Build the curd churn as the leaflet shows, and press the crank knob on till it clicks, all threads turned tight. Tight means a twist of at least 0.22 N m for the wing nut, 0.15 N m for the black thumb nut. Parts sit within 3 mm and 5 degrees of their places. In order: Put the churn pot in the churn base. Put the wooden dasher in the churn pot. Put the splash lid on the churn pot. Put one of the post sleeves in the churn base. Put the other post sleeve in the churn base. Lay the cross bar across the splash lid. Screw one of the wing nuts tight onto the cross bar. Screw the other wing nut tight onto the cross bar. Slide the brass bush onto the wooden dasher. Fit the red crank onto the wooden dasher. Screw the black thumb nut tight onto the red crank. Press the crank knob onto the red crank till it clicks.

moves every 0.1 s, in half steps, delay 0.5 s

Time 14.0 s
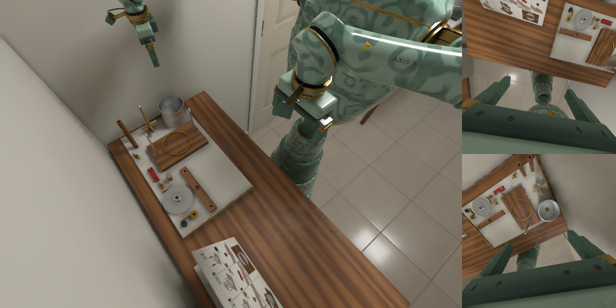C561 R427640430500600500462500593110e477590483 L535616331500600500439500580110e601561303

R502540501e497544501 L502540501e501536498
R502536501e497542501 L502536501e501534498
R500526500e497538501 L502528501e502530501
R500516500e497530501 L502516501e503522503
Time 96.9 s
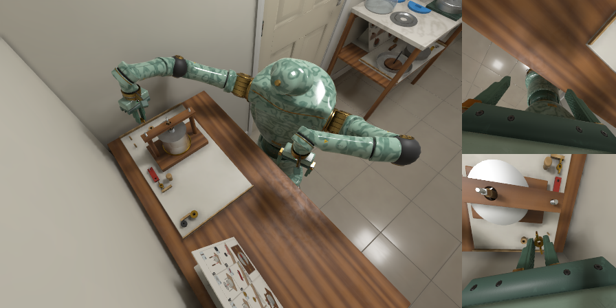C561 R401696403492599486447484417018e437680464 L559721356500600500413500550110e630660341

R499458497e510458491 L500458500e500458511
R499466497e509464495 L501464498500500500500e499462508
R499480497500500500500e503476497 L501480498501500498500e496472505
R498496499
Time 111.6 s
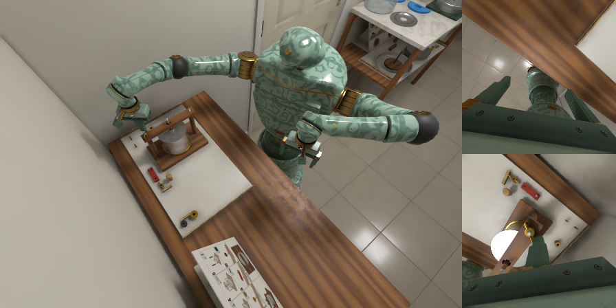C561 R406697391499600498400499507000e440669450 L558702356500600500413500550110e630640347

R478498459500466500500
R465500475499466502500
R457500493499466502500
R457502515500466500500
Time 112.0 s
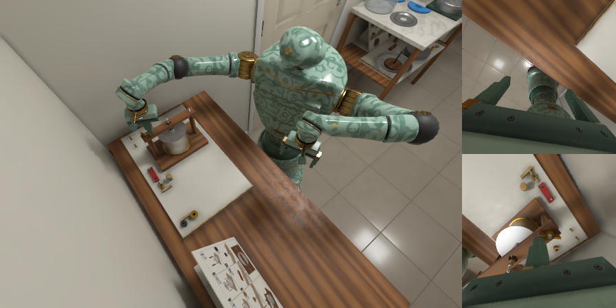C561 R414697388499600498402499481000e440670450 L559702356500600500413500550110e630640347

R464500529499466502500
R477498540498466504500
R491500548501466503500e473504560
R512500544500466500500e474502574
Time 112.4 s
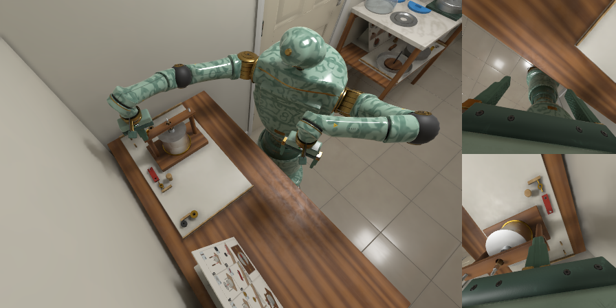C561 R409697379500600498412499452000e445670437 L559702356500600500413500550110e630640347

R531498535500466500500e478506564
R544500520500466500500e484500550
R547500502500466500500e493494532
R542500483501464498500e501492503
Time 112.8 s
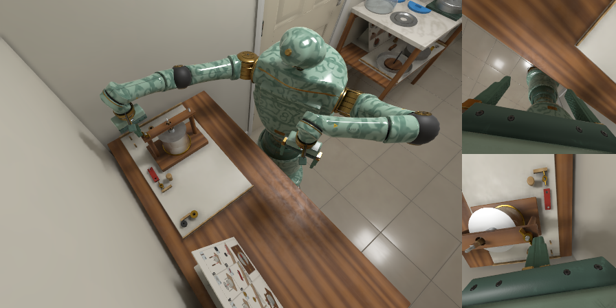C561 R403697385500600498428498430000e445671437 L559702356500600500413500550110e630640347

R534496471501468498500e506490481
R521488481501480498500e507486483
R503478497e507486494
R484482498
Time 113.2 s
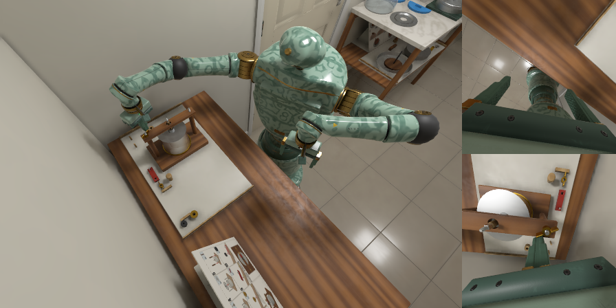C561 R409698391499600498449498414000e440671451 L559702356500600500413500550110e630640347

R472490490500500500528
R473498491
R481502494
R489502500
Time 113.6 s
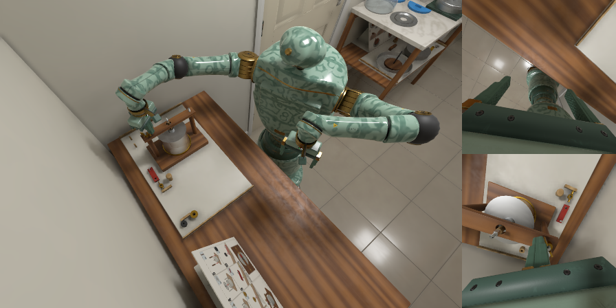C561 R415696387500600498467498406000e440669450 L559702356500600500413500550110e630639347

R497500501
hold
hold
R500502500
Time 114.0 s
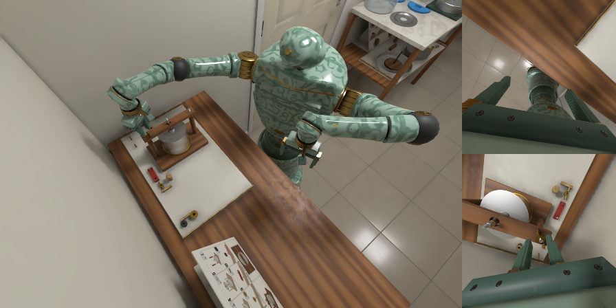C561 R410694385500600499467499406028e442668445 L559702356500600500413500550110e630640347

R500508500501502498500
R502514501
R502518501500500500500
R501516503
R502512501
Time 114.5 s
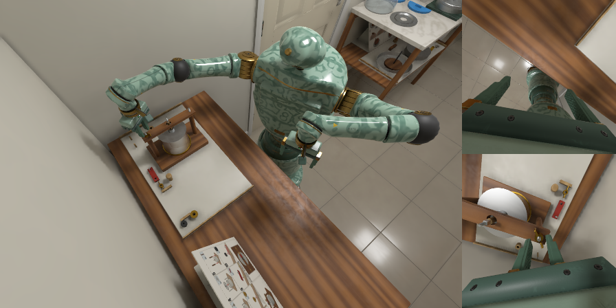C561 R409695385500600498467498406028e443668443 L559702356500600500413500550110e630640347

R500506500
hold
hold
R502498501500542500500
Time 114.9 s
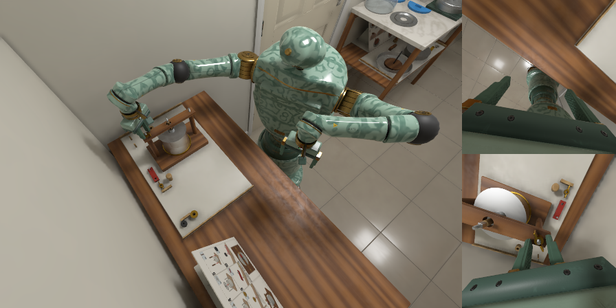C561 R409698385500600499466499406028e442670444 L559702356500600500413500550110e630640347

R502498501500584500500
R501498503500596500500
R501500503501596498500
R501500503501598498500
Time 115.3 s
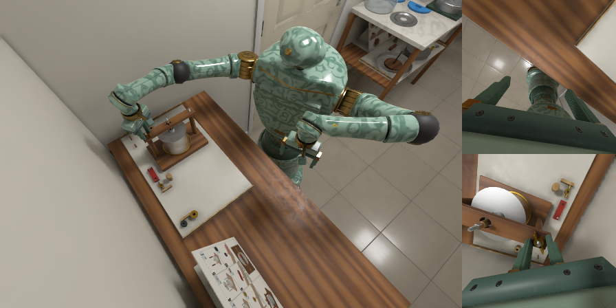C561 R409700385501600499466499406028e442671444 L559702356500600500413500550110e630640347

R500498500500598500500
R500498500500598500500
R502498501501594498500
R501498503501576498500
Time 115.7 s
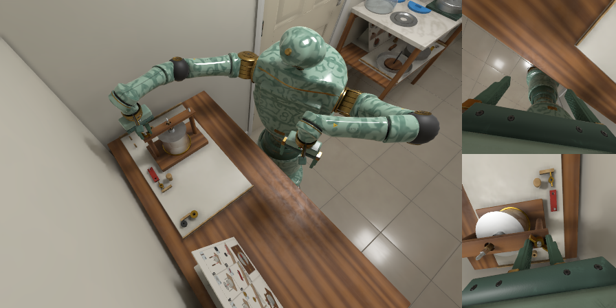C561 R409700385500600499419499441028e442668445 L559702356500600500413500550110e630640347

R501498503500554500500
R501498503500546500500
R502498501500544500500
R502498501500544500500
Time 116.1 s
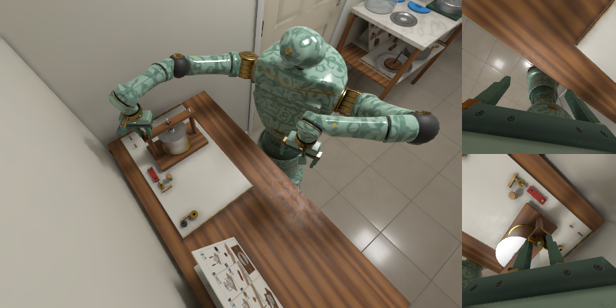C561 R409700385500600499400500503028e443665446 L559702356500600500413500550110e630640347

R502498501500544500500
R502498501500544500500
R502498501500544500500
R502498501500544500500
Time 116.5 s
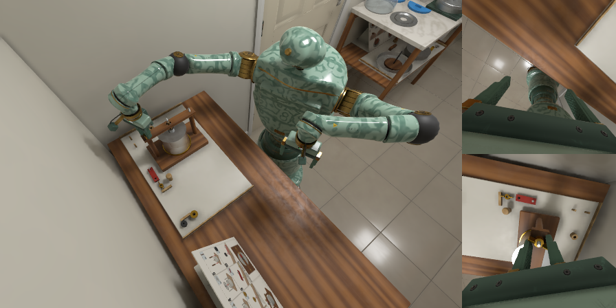C561 R409700385501600499415501553028e443663447 L559702356500600500413500550110e630640347

R502498501501544498500
R502498501501546498500
R502498501500546500500
R502498501500544500500
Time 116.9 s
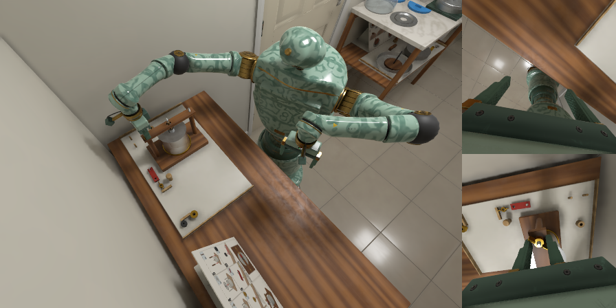C561 R409700385500600499435501576028e443662447 L559702356500600500413500550110e630640347

R502498501500544500500
R502498501500544500500
R502498501500542500500
R502498501500532500500
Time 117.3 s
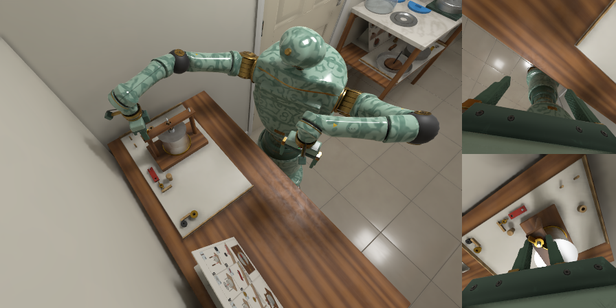C561 R409700385501600499469501595028e444660447 L559702356500600500413500550110e630640347

R502498501500522500500
R502498501500516500500
R502498501500514500500e497508501
R502498501500498500500e500500500
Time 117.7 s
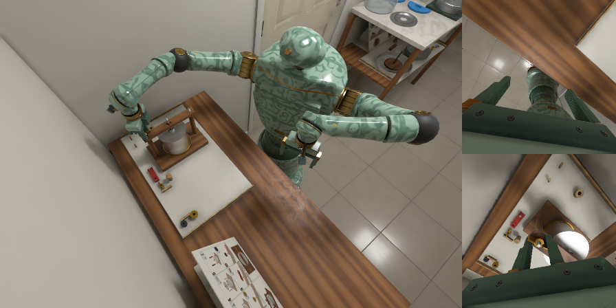C561 R409700385500600499503501600028e444659447 L559702356500600500413500550110e630640347

hold
hold
hold
hold
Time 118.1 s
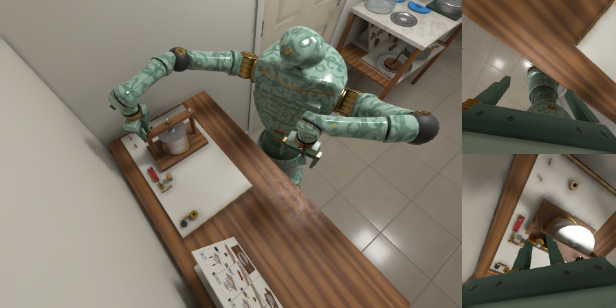C561 R409700385500600499519501598029e445658447 L559702356500600500413500550110e630640347

R500500500500526500500e499506502
R500500500500550500500
R502500501500536500500
R502500501500514500500
hold
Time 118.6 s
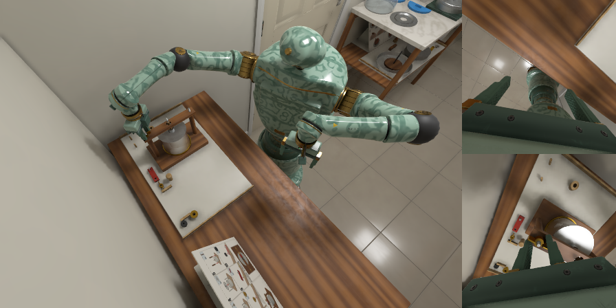C561 R409700385500600499517501599028e445658447 L559702356500600500413500550110e630639347

hold
R502498501500502500509
hold
hold
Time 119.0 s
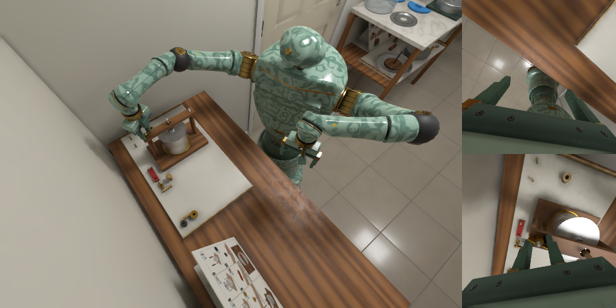C561 R409700385500600499539501592029e445658447 L559702356500600500413500550110e630639347

R499500502
hold
hold
hold
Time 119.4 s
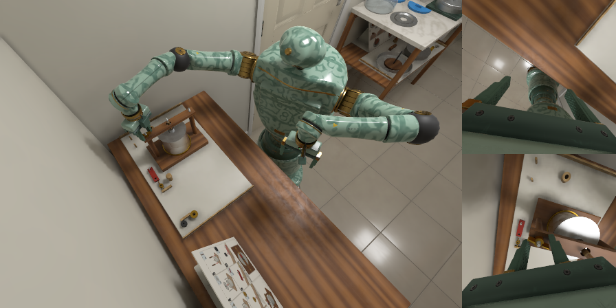C561 R409700385500600499540501592038e445658447 L559702356500600500413500550110e630639347

R502476501
R500454500500500500494e509492484
R502448501e509492482
R501452503500500500494
R500458500
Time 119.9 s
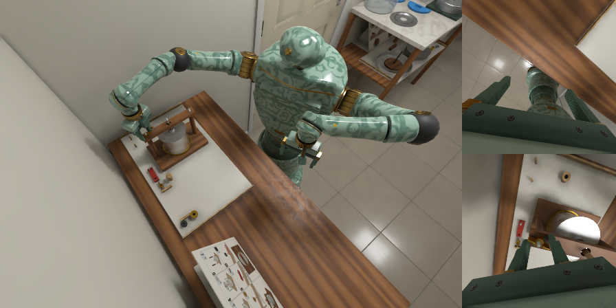C561 R409700385500600499540501592038e445658447 L559702356500600500413500550110e630639347

R500468500
R500482500
hold
hold
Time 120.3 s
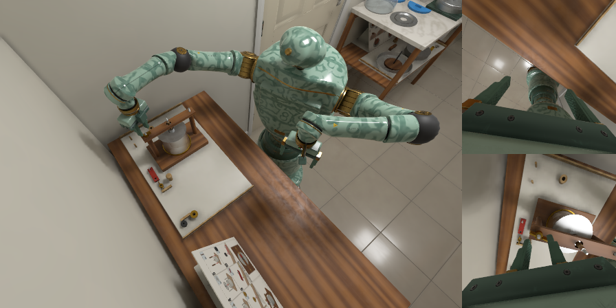C561 R409692385500600499540501591032e446656444 L559702356500600500413500550110e630639347

hold
B502506500
B507516500
B511526499
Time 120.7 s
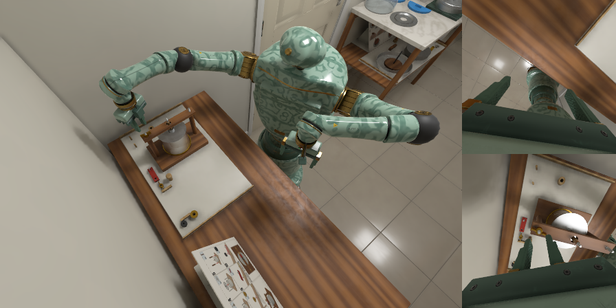C561 R409685385500600499540501592028e449654441 L559702356500600500413500550110e630639347

B514536499
B517543499
B519547499
R502498501 B520548500
B520548499
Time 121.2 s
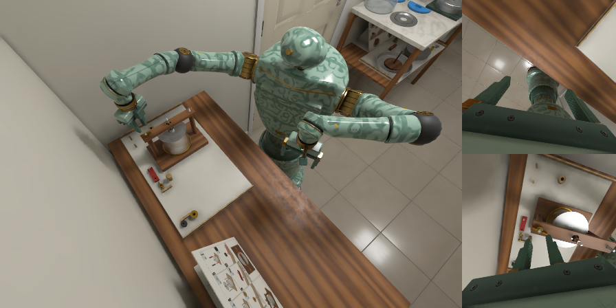C561 R410685383500600499540501592028e451654438 L560701354501600500413501550110e632639344

B518545499
B515538500
B512529500
B508519500
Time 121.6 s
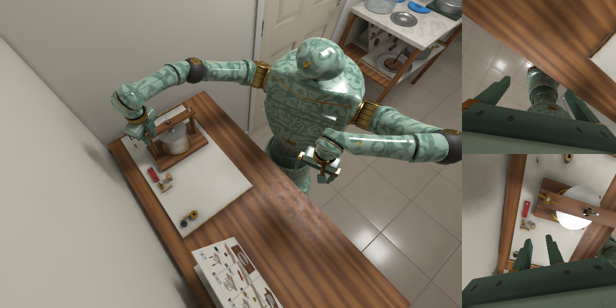C561 R423685367500600499540501591028e463654423 L573702338500600500413500550110e644639329

hold
hold
hold
hold
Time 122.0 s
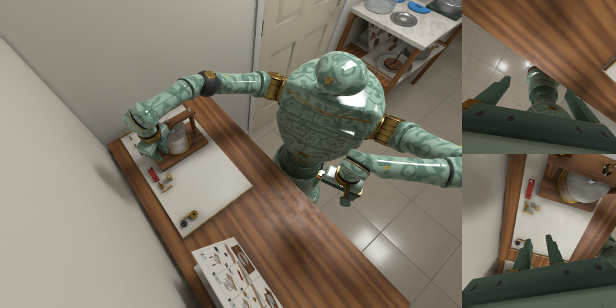C561 R436685351500600499541501591028e476654407 L586702321500600500413500550110e657639312

hold
hold
hold
R488522502497508501500
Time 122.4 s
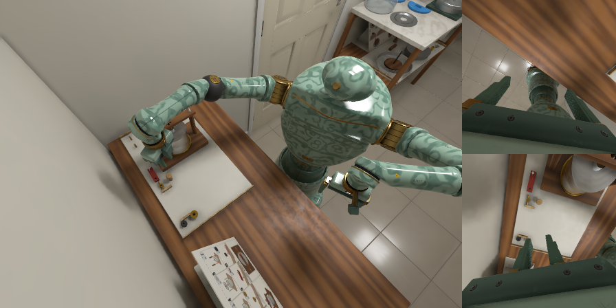C561 R439685347500600499541501591028e479654403 L588702317500600500413500550110e660640308

R476548501495514502500
R464568503494520504500
R460578503492524503500
R456590501491526505500
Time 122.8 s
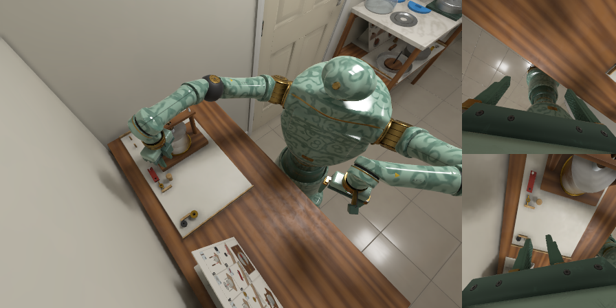C561 R439685347500600499541501591028e479654403 L589702317500600500413500550110e660639308

R452600502491530507500
R452596502491528507500
R455590503493526506500
R466578503495520507500
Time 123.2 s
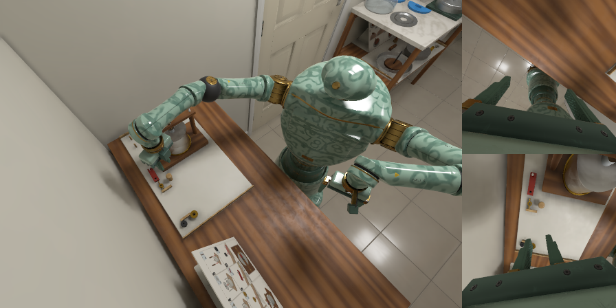C561 R434695347498600496549504587028e476658406 L588702317500600500413500550110e660639308

R478566502496514505500
R487550501497508503500
R493536501497506503500
R497520501
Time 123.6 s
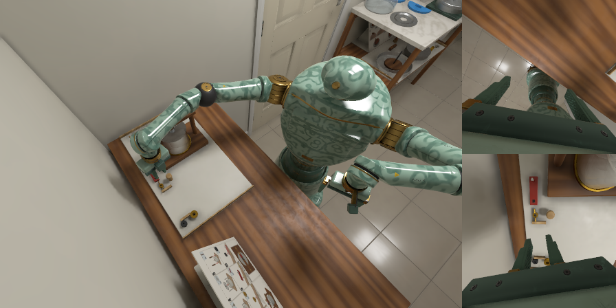C561 R423716347493599491566511574028e472669408 L588702317500600500413500550110e660639308

hold
hold
hold
hold
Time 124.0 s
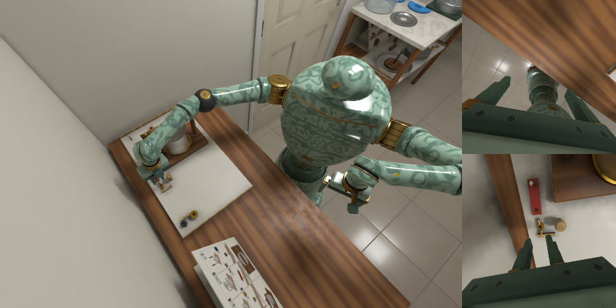C561 R418731347490599490574515566028e471676408 L588702317500600500413500550110e660639308

hold
R503498499
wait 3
R497512503e502498496
R493526506501502503500
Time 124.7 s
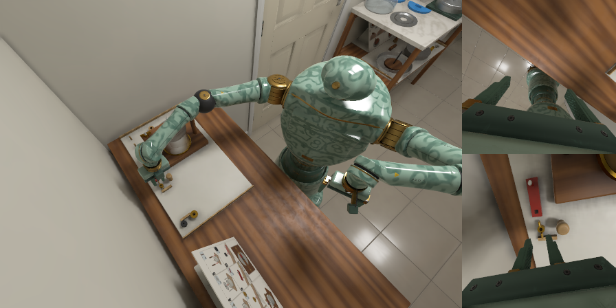C561 R417734347489599489575516564028e470677409 L588702317500600500413500550110e660639308

R493534506
R496540505
R498536504
R499530502
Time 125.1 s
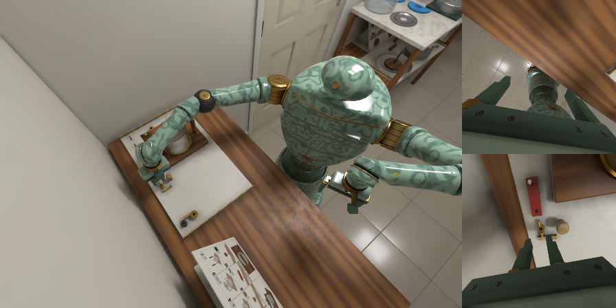C561 R417734347489599489575516564028e470677409 L588702317500600500413500550110e660639308

R499522502
R502516501
R502508501
hold
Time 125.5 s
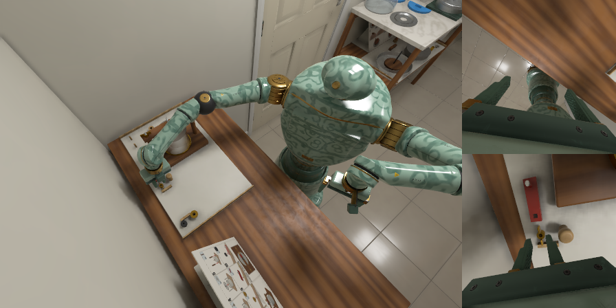C561 R416741348487599489575516564028e470679408 L588702317500600500413500550110e660639308

hold
R500498500500500500472
hold
hold
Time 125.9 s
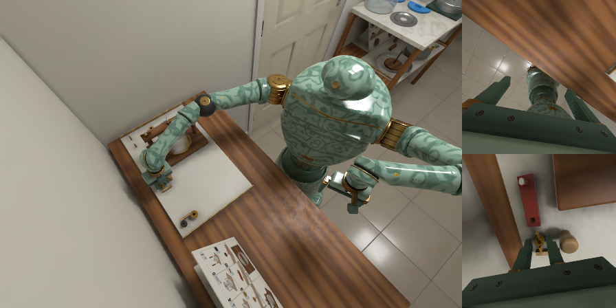C561 R416747348487599489575516564028e470682408 L588702317500600500413500550110e660639308

hold
hold
hold
R506474502500492500500
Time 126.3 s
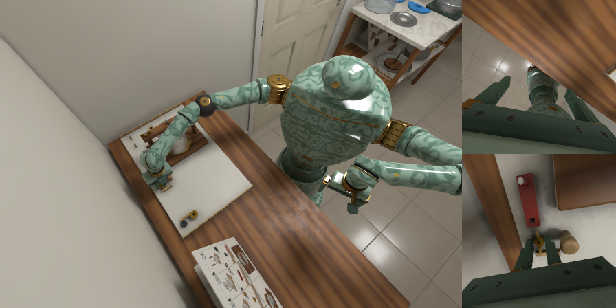C561 R416747348487599489575516564019e470682408 L588702317500600500413500550110e660639308

R516448504501482498500
R534434507501470498500
R550432510503458497500
R560434512506448496500
R567436515506440496500
R571436516506436496500
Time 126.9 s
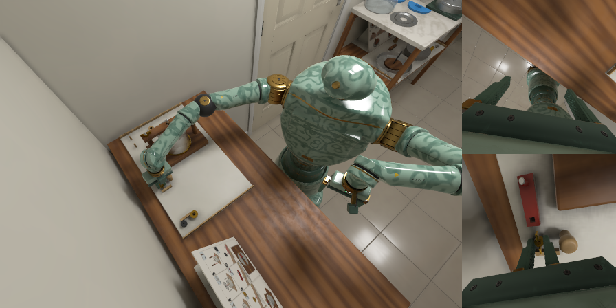C561 R416746348488599490575516564018e470681409 L588702317500600500413500550110e660639308

R573436517506436496500e500470532
R576438516508436497500
R575438518507434499500
R573436517507434499500
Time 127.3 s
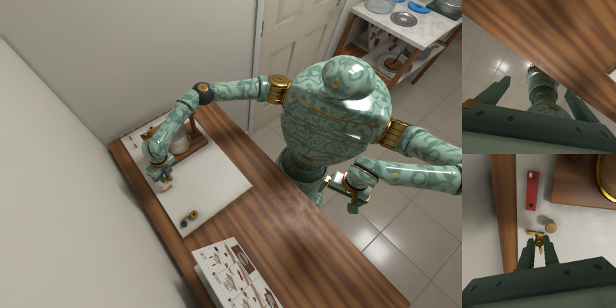C561 R426730350492599488551514585018e468674418 L588702317500600500413500550110e660639308

R573436517507436499500
R573436517506436500500
R571438516508436501500
R567442515508438501500
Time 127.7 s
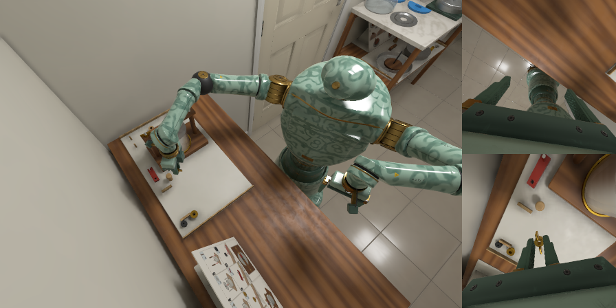C561 R442717354498599490505510599018e468669426 L588702317500600500413500550110e660640308

R564446513506444502500
R553454513504452502500
R545460512504460502500
R536470508503468499500
